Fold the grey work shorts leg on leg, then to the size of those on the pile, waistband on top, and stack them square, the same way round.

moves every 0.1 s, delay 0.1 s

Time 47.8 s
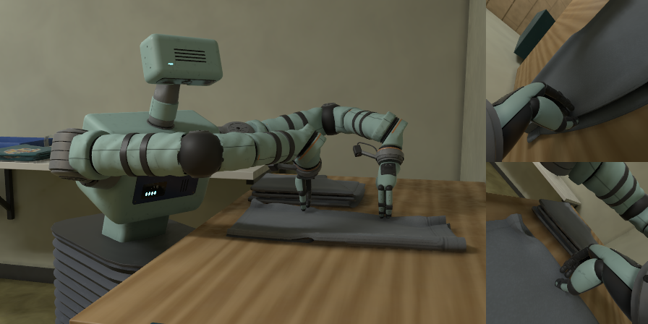C508 R538575589502599510520490597011t513527604i517551605m504551605e478533515 L583575568502599510520490597011t513473604i518449606m503449605e564525654

R501497510 L501496510
R500497507 L500497507
R499497504 L499498504
hold
L499498500
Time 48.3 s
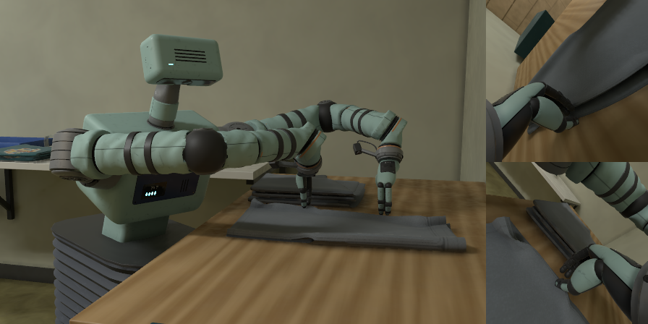C508 R539574593502599511520489597011t513527604i517551605m503551605e479532519 L583574572502599510520489597011t513473604i518449606m503449605e562523658

hold
R498499500
hold
R498494499500501500500t500494500i500507500m500507500 L498493500t500505500i500495500m500494500
R498485497499503500500t500488500i500512500m500512500 L498485500499499500500t500511500i500489500m500489500
R497476495498506500500t500487500i500513500m500513500 L498476500498498500500t500513500i500487500m500487500
R497469494498509501500 L497468500498497500500t500510500
R496469490498511501500 L497469499498496500500
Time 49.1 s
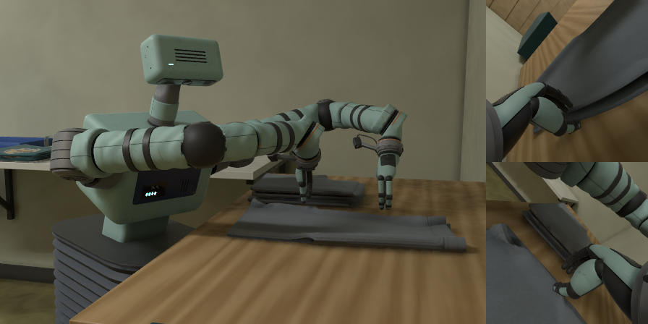C508 R539569592502600509525491596032t513518604i517562605m503562605e478528518 L583569572502600509519491598030t513482605i518439606m503439605e561522658

R495476487499513500500 L496476498498495500500
R494482485499514501500e487475488 L496482497499495500500
R494484483500515501500 L495484496500495500500
R493485482500515501500 L494485495499495500500
R492486481500515501500 L493486494499495500500
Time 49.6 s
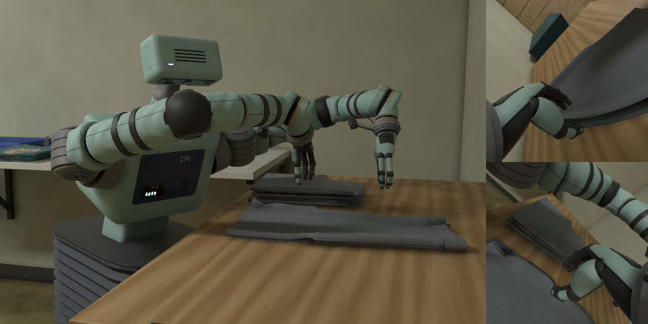C508 R537557584503600506548493587040t512513604i517566605m503566605e471513512 L582557571501600507510493599040t512487605i518435606m503434605e560520659

R492486480500515500500 L492486494499495500500
R492487479499515501500 L492487493499495500500
R491488478499515501500 L491488491500495500500
R491489477500515501500 L490489490500495500500
R490489475500516501500 L490488489499495500500
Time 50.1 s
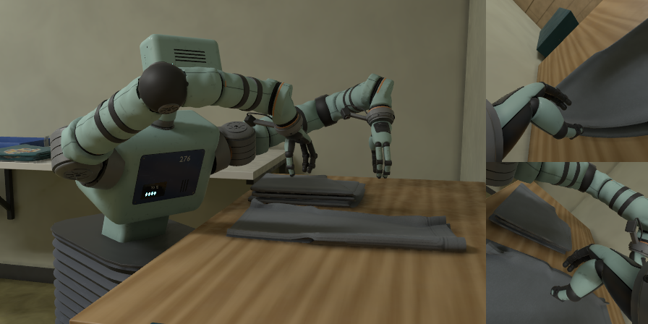C508 R533550573503600505572494569040t512513604i517566605m503566605e461500506 L578550567500600506500494600040t512487605i518435606m503434605e561519657

R490489474499516501500 L490489489499494500500
R489490473499515501500e478481496 L488490488499495500500
R489491472499515501500e477482496 L487490487499495499500
R488491470499515501500e476485495 L487490485499495499500
R488491469500515501500 L486492484500495500500e505497484
